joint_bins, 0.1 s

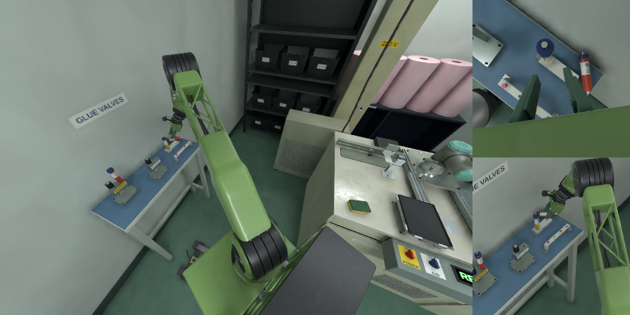R joints 13 59 82 49 43 52, 1030 -97 125, 22 48 -85, 96 -26 11, 43. Torso joints 816. Base. Camera 1 142 877, 52 -45 -73, -65 -76 0

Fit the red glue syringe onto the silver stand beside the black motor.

127 132 121 121 120 136 104 128 128 128 128
